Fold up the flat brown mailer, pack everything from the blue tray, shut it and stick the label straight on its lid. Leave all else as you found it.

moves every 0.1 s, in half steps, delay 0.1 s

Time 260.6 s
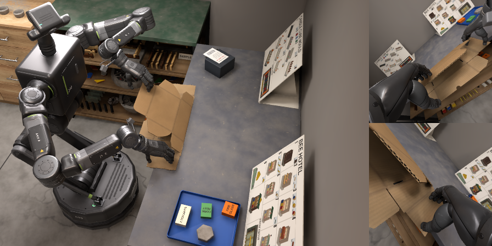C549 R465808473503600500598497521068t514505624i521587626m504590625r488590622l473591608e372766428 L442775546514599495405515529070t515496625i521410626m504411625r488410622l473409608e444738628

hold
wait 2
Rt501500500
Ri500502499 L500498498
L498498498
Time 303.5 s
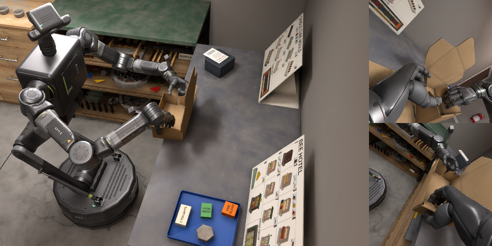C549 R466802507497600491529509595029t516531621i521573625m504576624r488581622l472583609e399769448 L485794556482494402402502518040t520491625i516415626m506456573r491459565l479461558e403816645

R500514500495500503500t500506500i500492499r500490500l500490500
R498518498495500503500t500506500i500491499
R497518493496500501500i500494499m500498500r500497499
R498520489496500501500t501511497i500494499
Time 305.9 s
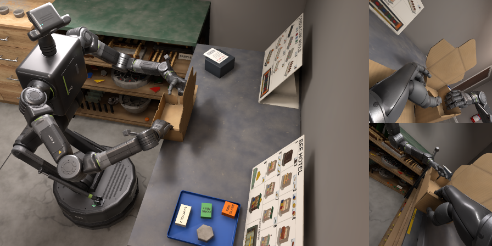C549 R465805503508596527527472592007t516544618i521565624m505567625r488570621l472572609e387780441 L484794556482494402402502518040t519491625i517415626m506456573r491459565l479461558e403816645

hold
Rt502513496i500486497m500493498r500497500
R499510496500502500500
R498514500487502504500
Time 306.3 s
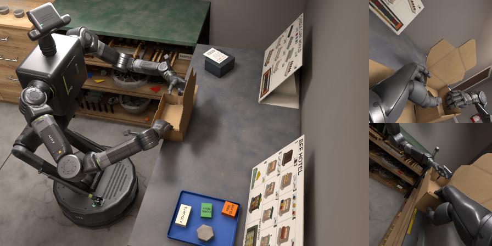C549 R465805503508596527527472592006t516544619i521564624m505566624r488568621l472571609e387780441 L484794556482494402402502518040t519491625i517415626m506456573r491459565l479461558e403816645

R497518504472504509500t501510496i499491497m500495498
R499522504465504512500t500503499i499497499m500498500r500499500l500499500
R499524504465502512500t500499500i500501500m500501500r500501500l500502500
R499524504465502514500t500499500i500501500m500501500r500502500l500503500
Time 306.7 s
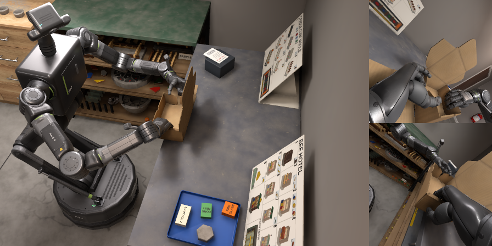C549 R465805503504599511529488595006t516544619i521564625m504566624r488568621l472570609e390776442 L484794556482494402402502518040t519491625i517415626m506456573r491459565l479461558e403816645

R501514504468502510500t501498500i500501500m500502500r500503500l500504500
R501504506483502505500t501498500i500502500m500502500r500503500l500504500
R501504506498502500500t500492501i500506500m500506500r500506500l500506500
R501504506509500498500t500483503i500511500m500509500
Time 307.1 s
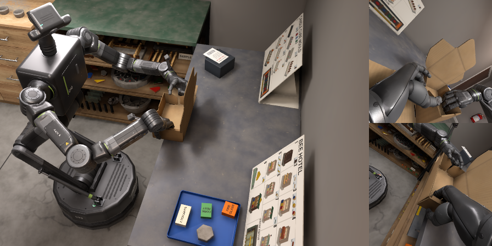C549 R465808503497600491530510595011t516540620i521565624m504567625r488571622l473574609e396772446 L485794556482494402402502518040t520491625i516415626m506456573r491459565l479461558e403816645

R499502504511500498500t499479504i500514501m500511501r500503500l500502500
R500498502511500498500t499486503i500513501m500510501
R502498502509500498500i500511501l500499500
R510496502507500497500i500507501
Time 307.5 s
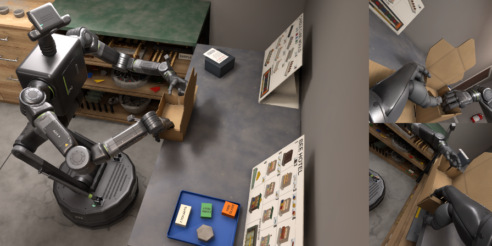C549 R465808504499600497530504595040t515521624i521576625m504577625r488575622l473578609e395773445 L485794556482494402402502518040t520491625i516415626m506456573r491459565l479461558e403816645

R522496500i500502501m499501501 L498504500
R533496500i500495500m500497500 L498492500t495503500i499498500
R534498502t500499500i500493500m500494500 L498478502t495505500i499496500l500500501
R526500503i500494500 L496466513t496506499i499495499m500500501r500500501
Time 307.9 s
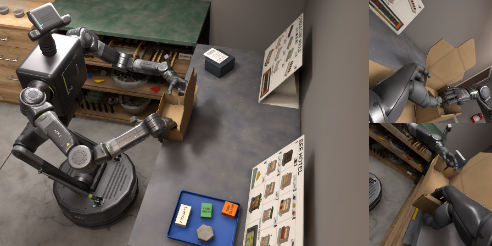C549 R469808504500600500530500595045t515520624i521581626m504580626r488575622l473577609e397774448 L485794556482495402402501518040t519491625i516415626m506456573r491459565l479461558e403816645

R513502504 L492460533
R504512503i500498500 L485468562i500498500
R500524500e500504502 L480480578
R498526498 L484490554
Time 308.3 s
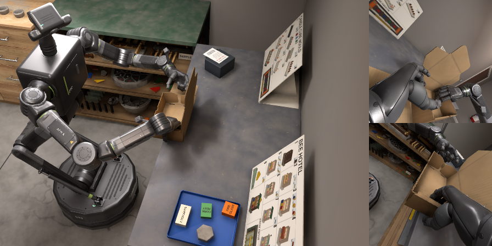C549 R473808505500600500530500596040t515519624i521574625m504575625r488575622l473577609e400773451 L483787563482495402402501518049t515497624i515410625m506456574r491459566l479461559e402813652

L494496519
Ri499503501
hold
Ri499504501m500502501 L503500496
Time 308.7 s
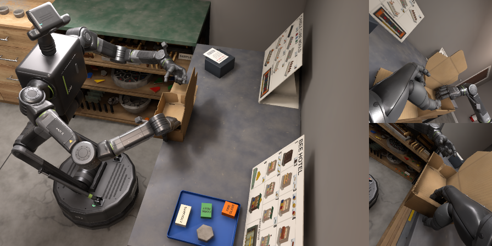C549 R474809506501600502530498595038t515519624i521572625m504573625r488575622l473577609e400773450 L481786570482495402402502518049t515497624i515409626m506456574r491459566l479461559e399812656

hold
Ri499505501 L504500499
Rm500502501 L506502499
hold
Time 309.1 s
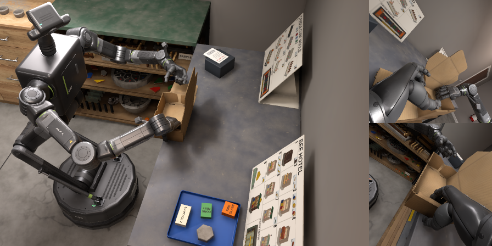C549 R473809505501600502530498595039t515519624i521572625m504574625r488575622l473577609e400773450 L481786570482495402402502518049t515497624i515409626m506456574r491459566l479461559e399812655

Ri499506502m500503502
L502500498
hold
Ri499507501
Ri499507501 Lt500502501i501498500m500500504r500501501
Lt500506500i502493500m499497520r500503512l501502505
Lt500511500i504488499m498476542r497489540l501501524
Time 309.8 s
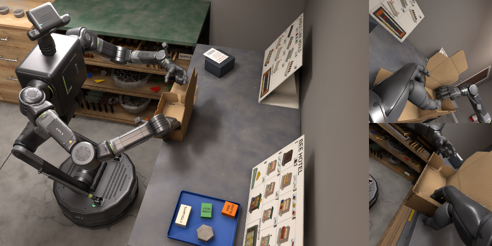C549 R473809505501600502530498596039t515519624i521573625m504574625r488575622l473577609e400773450 L482786570482495402402502518049t515497624i515409626m506457575r491460566l479461559e399812655

Ri499508501 Lt501513499i505488499m498445545r496453554l497477546
Li504492499m499447530r495435541l491443540
Lm500462510r498451518l492440520
Lm500482500r502477501l495458499
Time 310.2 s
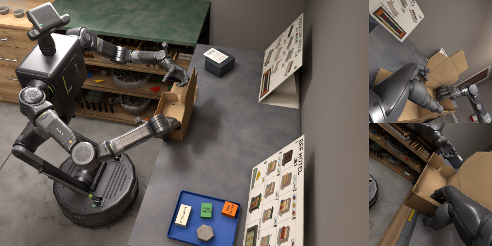C549 R473809505501600502529498596040t515519624i521573625m504574625r488575622l473577609e400773450 L482786570482495402402502518096t515511623i521394624m504406626r486411624l474426609e399812655

Ri499509501 Lr502489498l500482493
Ll500492496
hold
Rm500502501 Ll500496498
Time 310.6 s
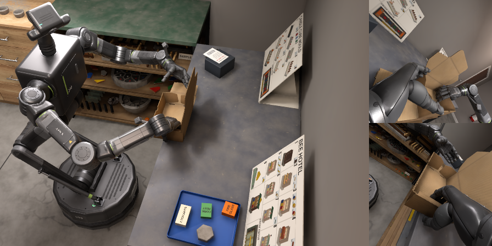C549 R473809505501600502529498596040t515519624i521573625m504575625r488575622l473577609e400773450 L482786570482495402402502518096t516512623i521396625m504394625r488395622l472399604e399812655

Ri499509501
Ri499510501
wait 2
L508502510510508481500t499494502i500502501m500502500r500501500l500501501
Rm500501500 L512504523521516463500t499488502i500507501m500507500r500507500l500505503
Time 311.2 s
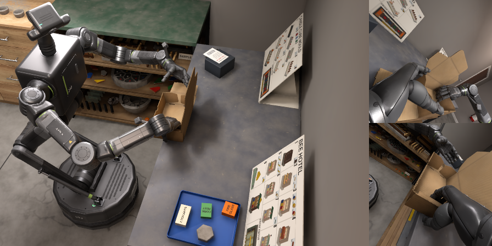C549 R473809505501600502529498596040t515519624i521574625m504575625r488575622l473577609e400773450 L482786570482495402402502518096t516512623i521396625m504394625r488394622l472395602e399812655

L513504527527520454500t499484501i500512501m500512500r500512500l500508504
L511504526527520452500t500489500i500511500m500512500r500512500l500508504
Ri499510500 L510506524527520454500t500492499i500509499m500512500r500512500l500508504
Ri499511501 L507506526527520454500t500497500i500509500m500512500r500511500l500507503
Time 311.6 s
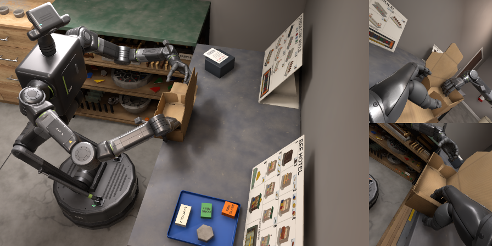C549 R473809505501600502529498596040t515519624i521574625m504575625r488575622l473577609e400773450 L483788575472518406409526533076t515497625i521408626m504405625r488405622l472403606e405810652

L506508525527520454500t500494500i500504500m500505500r500505500l501509502
Rm500500501 L504510523527520454500t500496500i500504500m500505500r500505500l500505501
L502512523527520454500t500492500i500502500m500500499r500502500l500504500
L500512522527522454500t500500499i500501500m500502500
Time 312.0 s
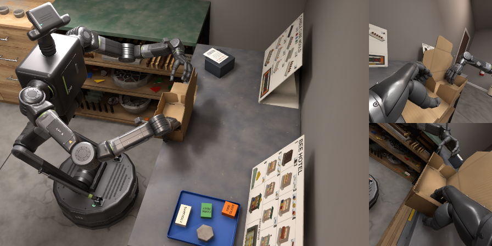C549 R473809505501600502529498596040t515519624i521574625m504575625r488575622l473577609e400773450 L484791581469546416428546552061t515491625i521415626m504414625r488414622l473413609e412805652

L498514524527520454500t500495500i500503500m500502500
L498514524527520454500t500502500i500501500
Rm500499501 L498518524526520456500m500501500
L496520524526522456500i500499500
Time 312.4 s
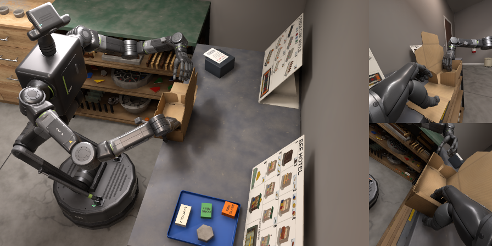C549 R473809505501600502529498596040t515519624i521574625m504575625r488575622l473577609e400773450 L484795587478570432455555570055t515487624i521418626m504417625r488416622l472414609e416801653

L496522524527520454500
Ri499511501 L496528524523520453500e492490519
L494550523505518462500e480512511
Ri499508501 L495568517487516473500e474532495
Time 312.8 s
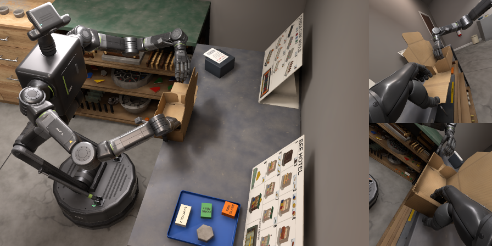C549 R474809505501600502529498596041t515519624i521576626m504574625r488575622l473577609e400773450 L483800593495585448484551585057t515489624i521417626m504417625r488416622l472414609e416798656

L498552477486512485500
L501512439
Ri500508501 L502464435502502498500
Ri500507500 L500428453508502499500
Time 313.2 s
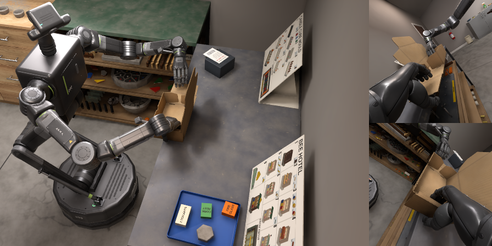C549 R473809505501600502529498596041t515519624i521576626m504574626r488575622l473577609e400773450 L483809589501582443498557582058t515489624i521417626m504417625r488416622l472414609e414803653

L500406455516504501500
Rm500501500 L498404445522506502500
Ri500506501 L495412428522506500500t500497500
L491422415522504500500
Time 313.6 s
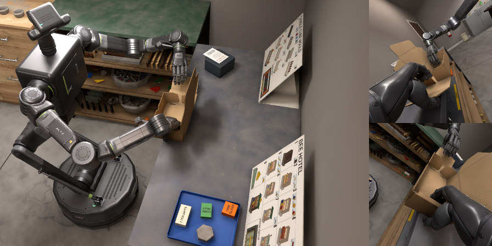C549 R474809505501600502530498596040t515519624i521576625m504573625r488575622l473577609e400773450 L482793580500587451500549587060t515492624i521417626m504417625r488416622l472414609e423796650

Ri500505502 L485438406524504500500
L480450399525504498500t499497500
L478466396525504498500t499496500
Ri500504501 L479476403525504498500
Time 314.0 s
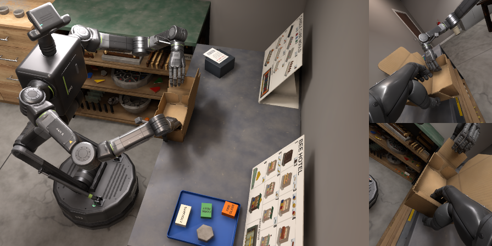C549 R474809505501600502530498595041t515519624i521576626m504575625r488575622l473577609e400773450 L479779561499595468504532595059t515491624i521417626m504417625r488416622l472414609e435785638

L488488441516502499500
Ri500503501 L496496487
L504500547498496500500
Ri500502500 L507500593496490499500
